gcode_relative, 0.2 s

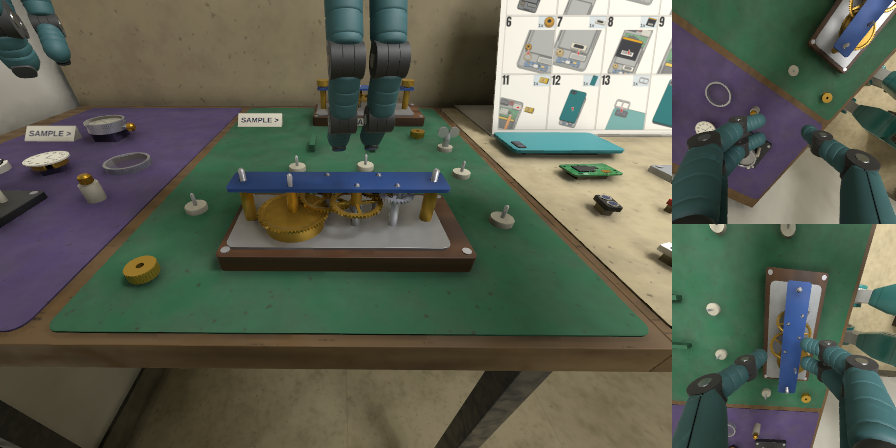R 406 -9 104, -1 0 -100, -99 -13 1, 36, tips 0 -27 145, 12 26 147, -12 26 146. L 413 213 150, -1 -1 -100, -85 -53 1, 39, tips 0 28 146, 12 -28 147, -12 -28 147. Base. Head 0 37. Camera 188 0 166, 80 0 -60, 0 -100 0

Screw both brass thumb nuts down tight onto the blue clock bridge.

T1 G91 G1 X24.6 Y-12.0 Z-2.7 A0.0 B0.0 C14.2 S31.3
T1 M100 (thumb) 0.0 1.5 -0.2
T1 M100 (index) 0.0 -1.8 -0.3
T1 M100 (middle) 0.0 -1.8 -0.1
T2 G91 G1 X-8.6 Y-7.6 Z-11.4 A0.0 B0.0 C13.6 S32.8
T2 M100 (thumb) 0.0 0.1 -1.0
T2 M100 (index) 0.0 -0.6 0.0
T2 M100 (middle) 0.0 -1.5 -1.0
